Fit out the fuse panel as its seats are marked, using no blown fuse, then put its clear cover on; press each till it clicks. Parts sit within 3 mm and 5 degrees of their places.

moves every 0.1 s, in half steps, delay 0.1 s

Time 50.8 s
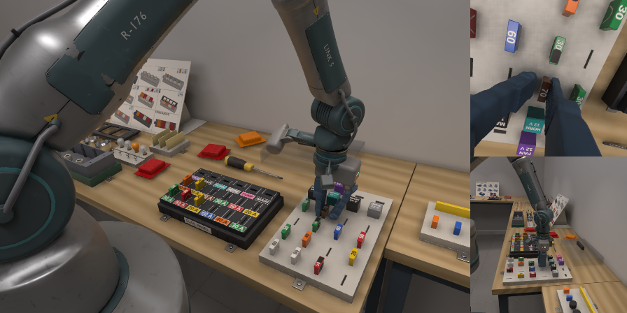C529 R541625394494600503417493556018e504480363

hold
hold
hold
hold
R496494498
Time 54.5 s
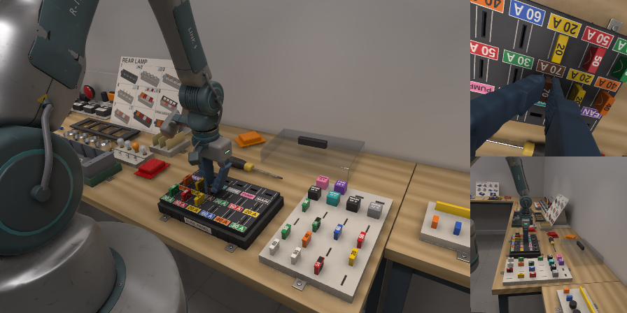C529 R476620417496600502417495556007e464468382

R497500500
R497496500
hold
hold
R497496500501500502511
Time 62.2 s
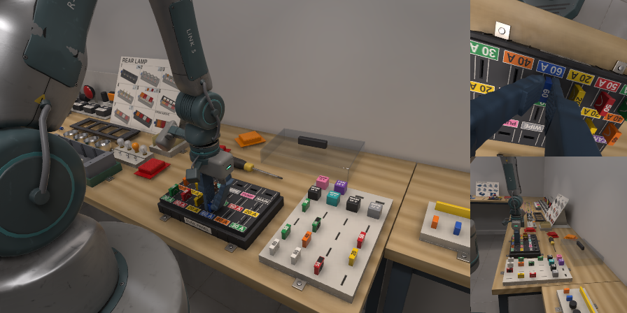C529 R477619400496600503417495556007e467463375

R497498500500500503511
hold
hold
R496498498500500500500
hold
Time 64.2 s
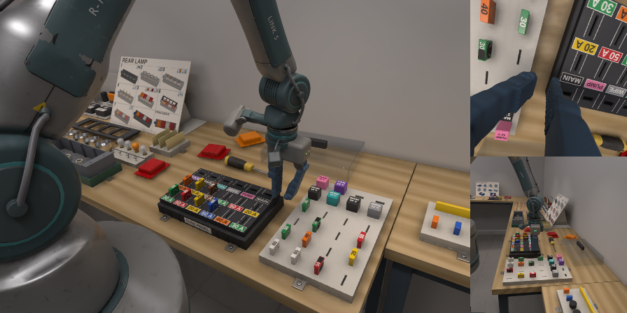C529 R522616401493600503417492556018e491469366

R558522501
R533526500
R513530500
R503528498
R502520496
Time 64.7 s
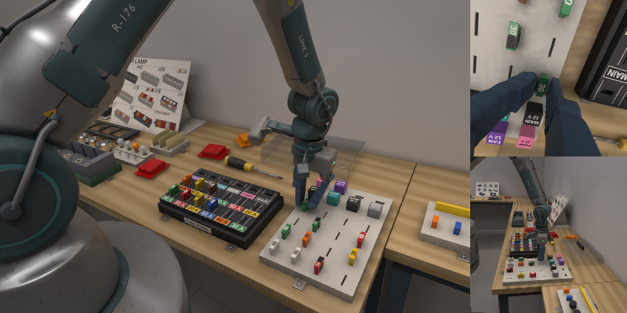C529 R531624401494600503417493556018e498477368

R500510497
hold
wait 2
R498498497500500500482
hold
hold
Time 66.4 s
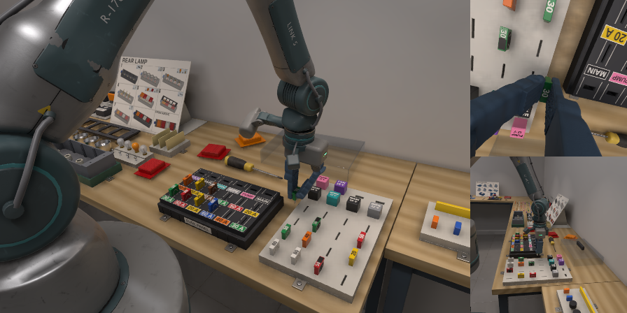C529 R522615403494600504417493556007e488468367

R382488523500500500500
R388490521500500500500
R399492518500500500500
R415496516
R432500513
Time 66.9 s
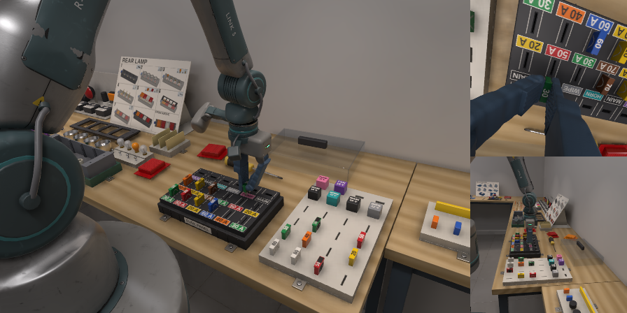C529 R493613409496600503417495556007e472463372

R452504508498500501500
R474510505
R488510501
hold
R498498497
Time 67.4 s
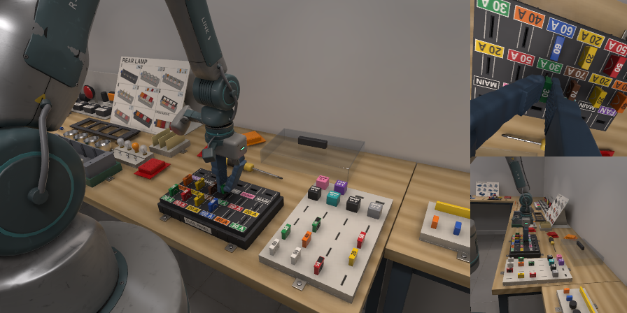C529 R484615411495600502417495556007e469464375

hold
hold
R499500498
R499506498
R499510498
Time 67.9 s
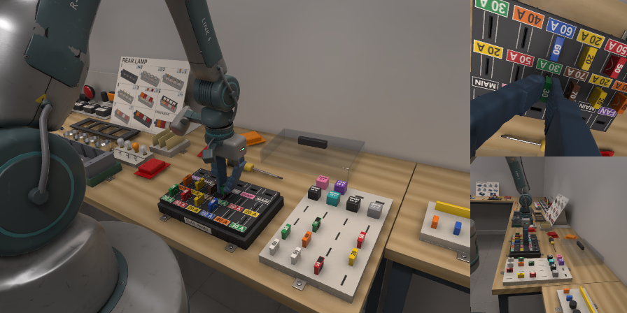C529 R484616411495600502417495556007e469464376

R499514498
R499518498
R499524498
R497530500
R497536500
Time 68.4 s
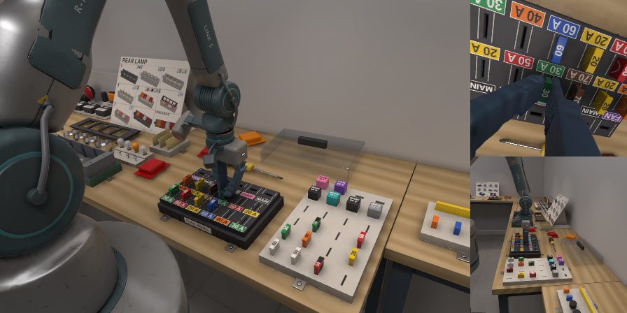C529 R484620411496600502417495556007e470467378

R497530500
R497528500
R497514500501500502500
R497500500
R497498500
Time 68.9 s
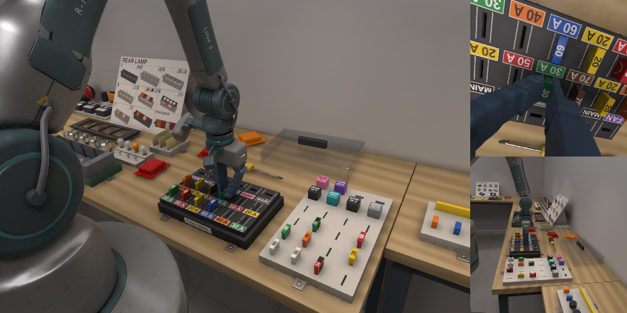C529 R484620411496600502417495556007e470467378

hold
R497496500
hold
R497496500500500500511
hold
hold
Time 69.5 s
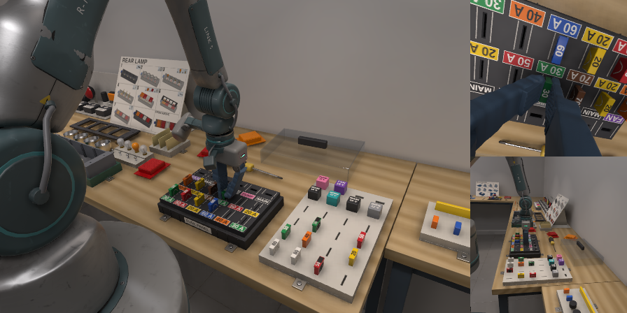C529 R484620411496600502417496556015e470466378

hold
R499494498
R496478498
R494456499501500502500
R499436496
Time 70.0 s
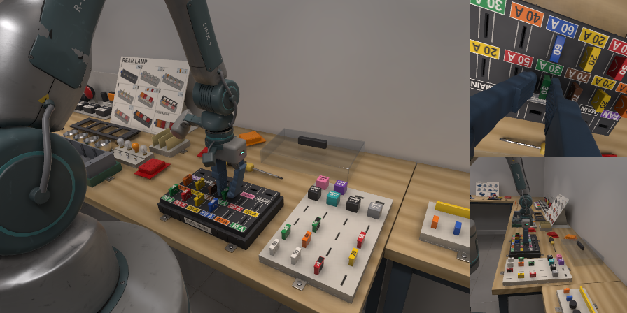C529 R484615411495600502417495556018e468463375

R509430488
R530446470
R555472450
R576502431
R589522419
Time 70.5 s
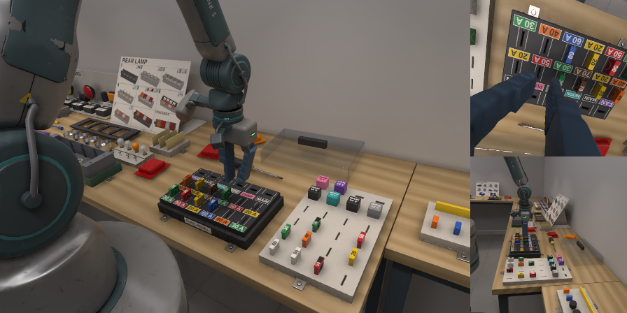C529 R495605401495600503417494556018e472456363

R594530412500500500500
R592532413
R586532418
R579534425499500498500
R564534439
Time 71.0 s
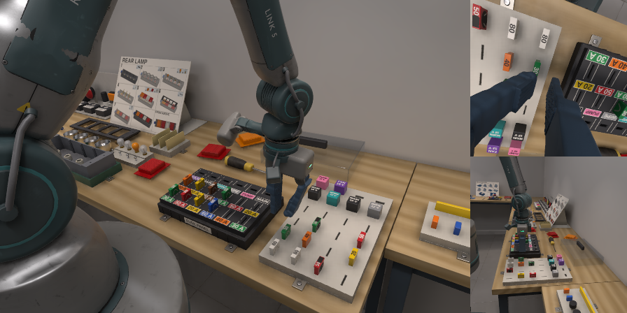C529 R519613379493600504417492556018e491462354

R548536454
R525538473499500498500
R510538490
R502532496
R502522496
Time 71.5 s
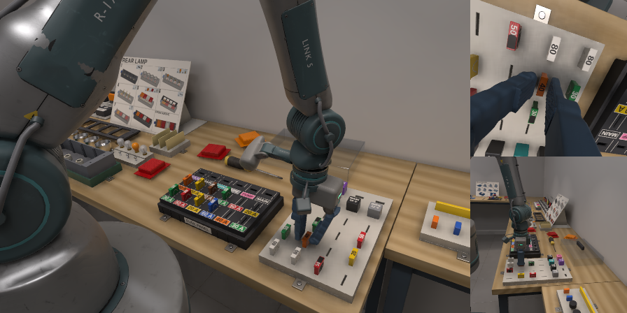C529 R526624373493600503417493556018e501470353

R500510497
R499502498
hold
hold
R499498498501500502482
hold
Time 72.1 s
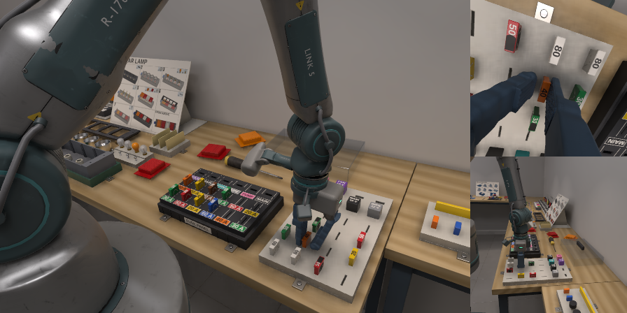C529 R526625373494600503417493556018e502471354

hold
hold
hold
hold
R494484499
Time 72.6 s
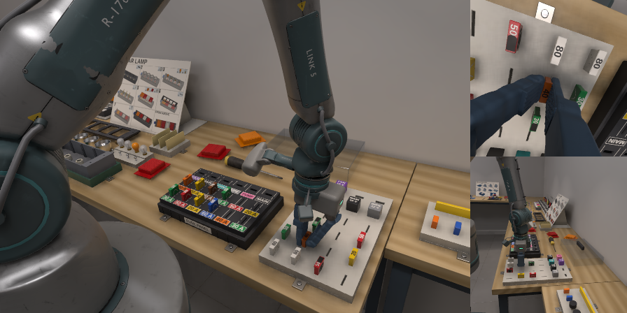C529 R527625372493600504417492556008e502472354

R494462499
R479446509499500498500
R451442522
R422456536
R396474551
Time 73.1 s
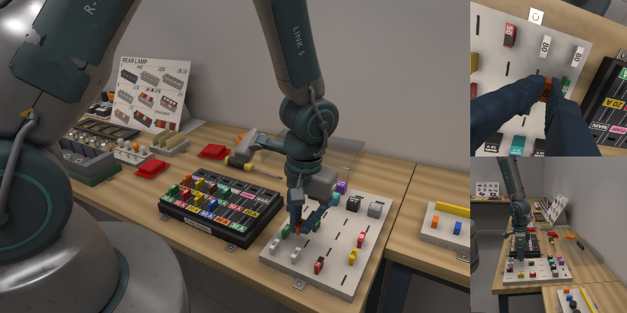C529 R520615376494600503417494556007e490462354

R385488556500500500500
R386494555
R398498548
R417502539
R443506527500500500500
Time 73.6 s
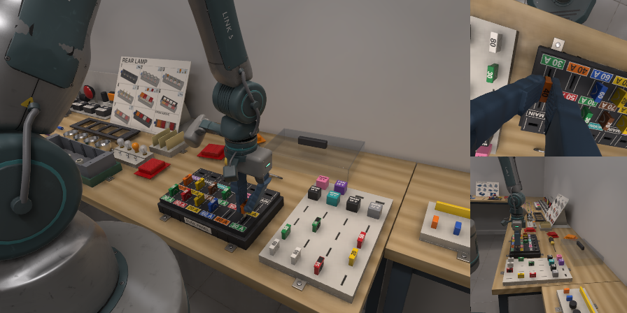C529 R492613390496600502417495556007e474459365

R466510515
R483510507
hold
hold
hold
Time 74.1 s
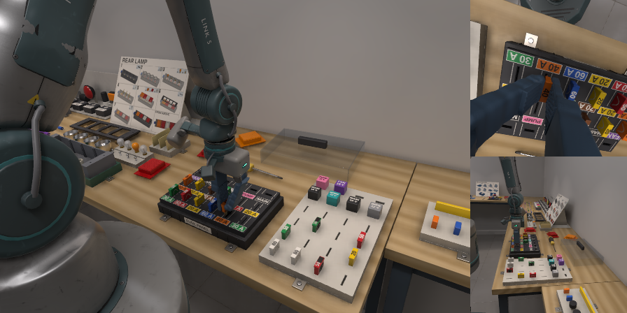C529 R485615393496600502417495556007e472460368

hold
R499502498
R500506500
R500510500
R499514498
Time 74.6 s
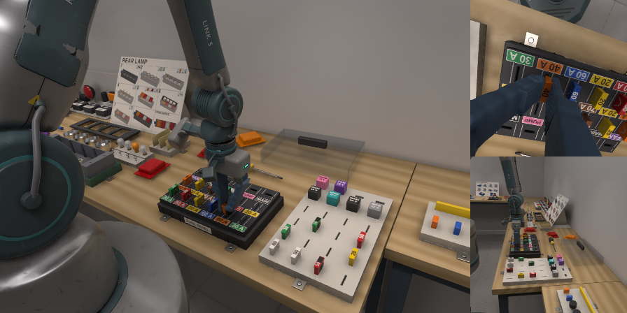C529 R486617394495600502417495556008e473461369

R498518497
R499524498
R499528498
R499532498
R499498498
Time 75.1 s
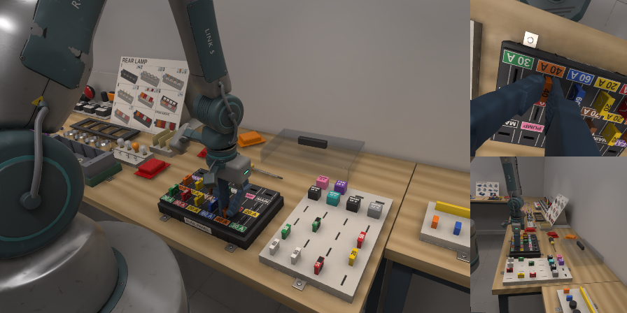C529 R486619393496600502417495556007e474463371

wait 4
R499498498500500500511
hold
hold
hold
R499492498
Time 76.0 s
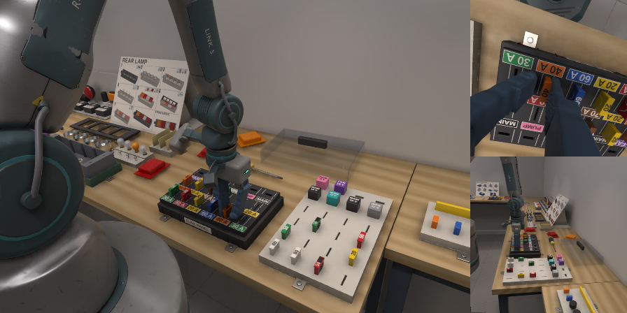C529 R486619393496600502417495556019e474463371

R497474500
R497452500
R502438496
R518438491501500502500
R550458481
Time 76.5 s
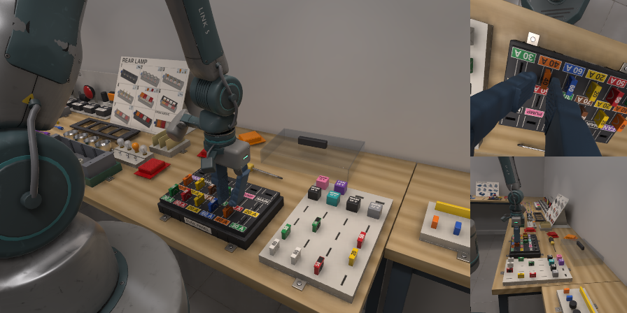C529 R487608393495600503417495556019e470455362

R580480471
R604502463
R616516458
R620522457
R619522455
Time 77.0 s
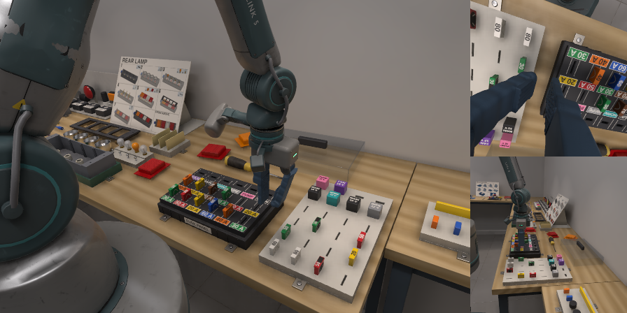C529 R515608384494600503417493556019e485459355

R619522455
R618522457500500500500
R610524460
R596526465
R575526473
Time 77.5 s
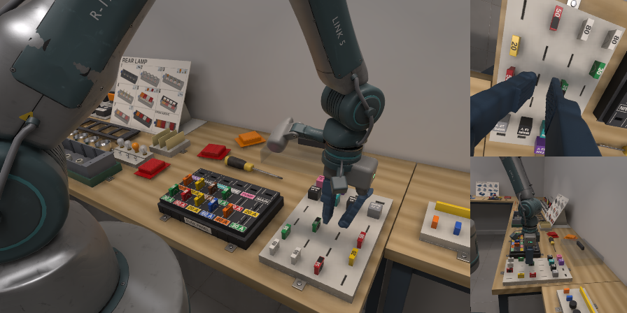C529 R546615373493600503417492556019e504470348

R553530480500500497500
R527534489
R509534496
R503528498
R502520496
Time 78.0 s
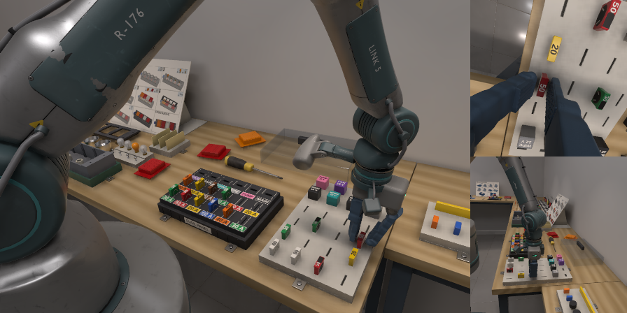C529 R554624370493600504417492556019e512478348

R500510497
hold
hold
R497496500500500500482
hold
hold
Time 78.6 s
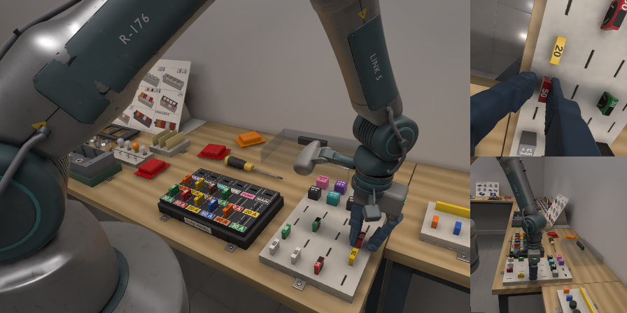C529 R554625370493600504417493556019e512479348

hold
R496498498
hold
hold
R496484501
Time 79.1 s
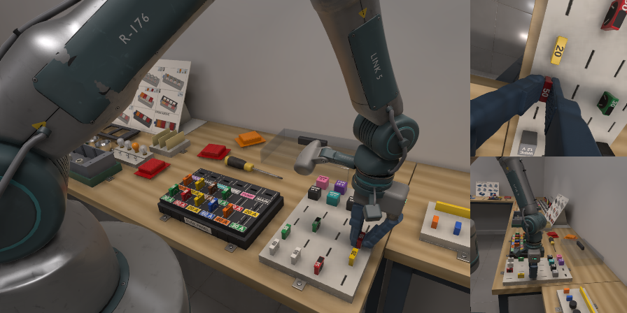C529 R554625369494600503417493556008e512479348

R496464501
R477452510
R452452523
R426464541
R403478554500500500500
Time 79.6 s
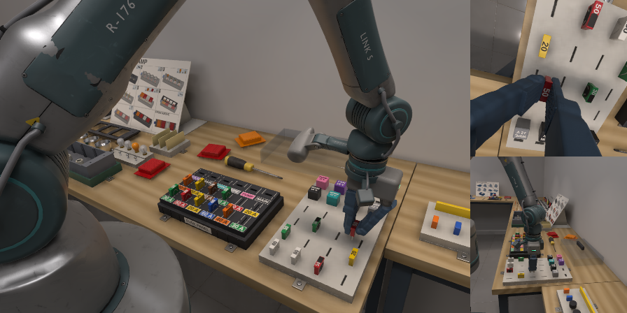C529 R547616373494600504417493556007e503470350

R389488562
R385490564500500500500
R385492564
R385492563
R391494558
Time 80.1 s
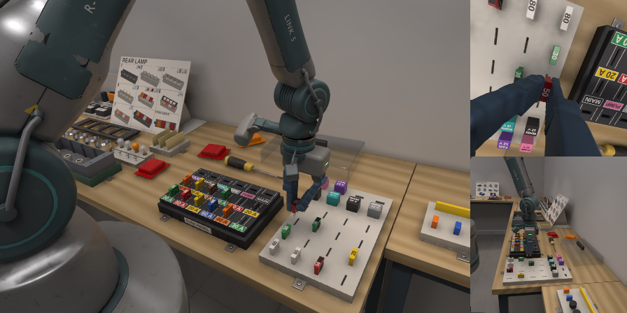C529 R518614390495600502417495556007e487464362

R401494554500500500500
R416496545
R433500537
R453506524
R473510515
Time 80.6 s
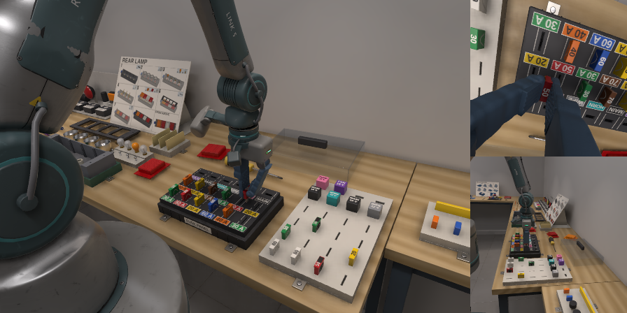C529 R495614403496600502417495556007e475463370

R489508506
hold
R499498498
hold
hold
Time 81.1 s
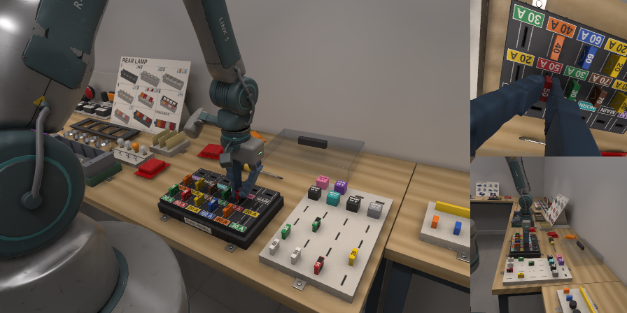C529 R493615405495600502417495556007e475463371

R499500498
R499504498
R497508500
R497512500
R499518498
R498522497
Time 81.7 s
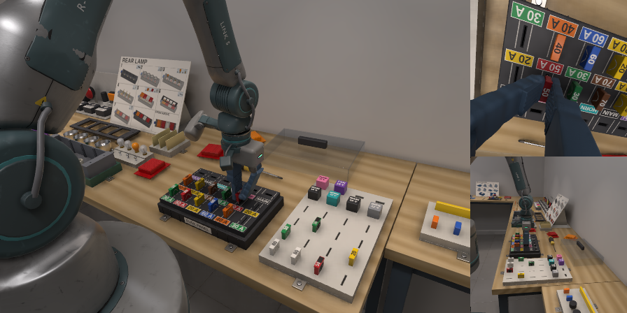C529 R494618405495600502417495556007e476465373

R498528497
R496536498
R497530500
hold
R496520498
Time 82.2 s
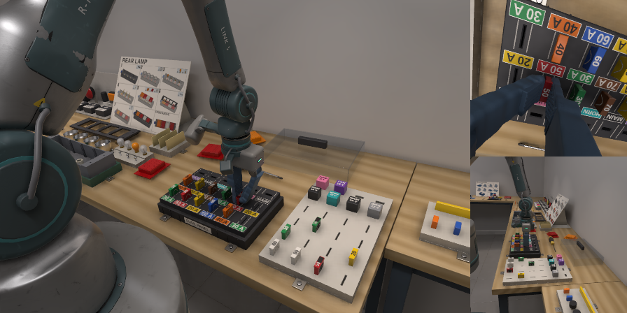C529 R494620405496600502417496556007e477467375

R496504498
R496498498
hold
hold
R497498500500500500511
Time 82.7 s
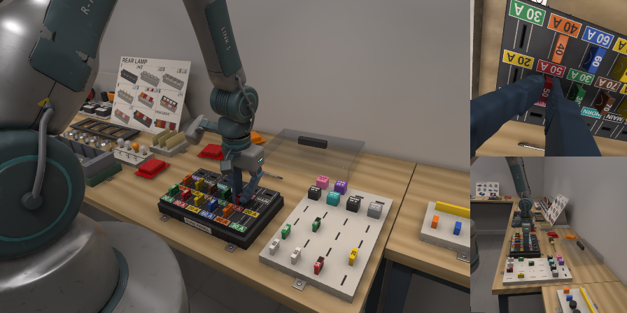C529 R494620405496600502417495556007e476466374

hold
hold
hold
hold
R498496497
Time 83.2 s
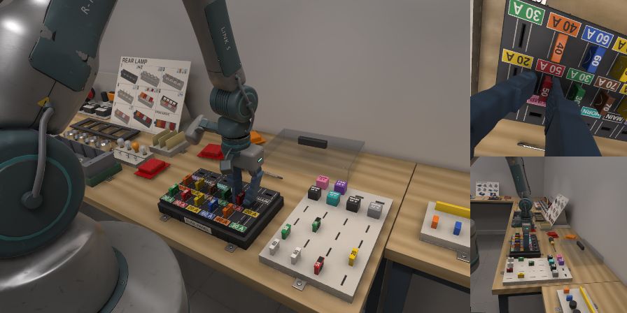C529 R493620405496600502417495556018e476466374

R496490498
R494474499
R494456499
R499440496501500502500
R511438484
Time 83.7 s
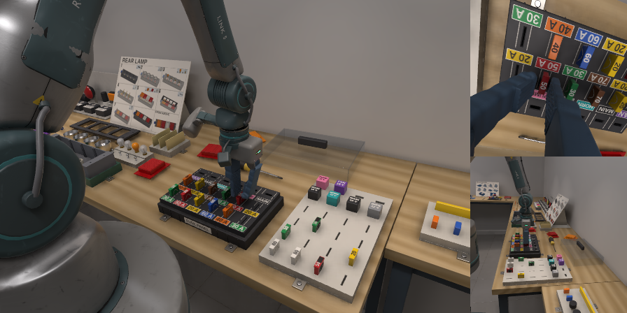C529 R493611405495600503417495556018e473461369

R533456463
R552480443
R569502426
R575520416
R568534421500500500500
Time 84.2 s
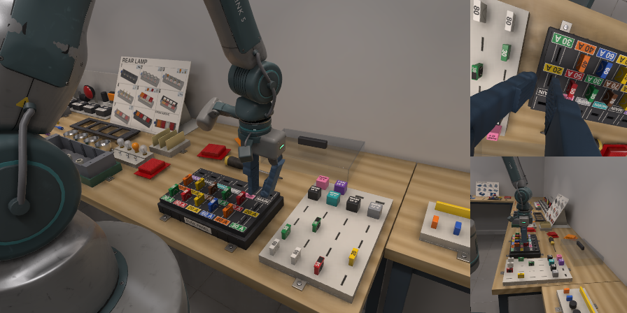C529 R508608389494600503417493556018e481458358

R553542437
R531550461
R514552482
R504548495500500500500
R500538497
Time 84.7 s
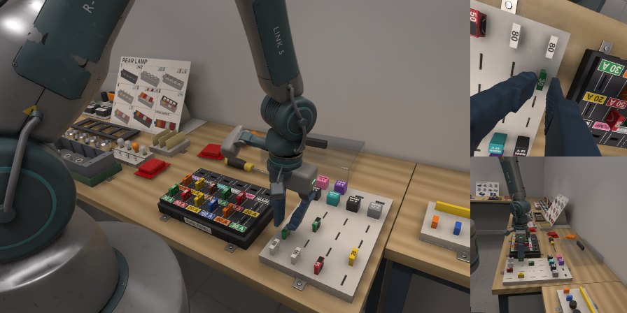C529 R516621380493600504417492556018e494467358

R501528494
R501518494
R500508497
hold
hold
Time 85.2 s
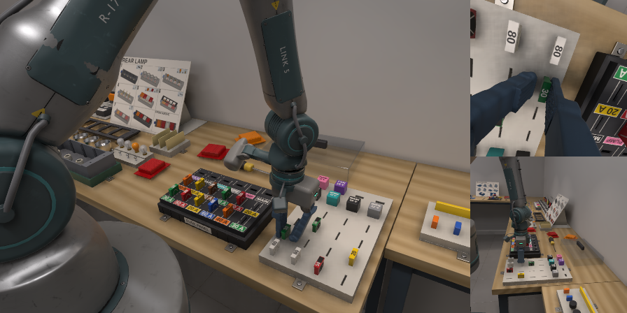C529 R517625379493600504418492556018e497470360

R496498498500500500482
hold
hold
hold
hold
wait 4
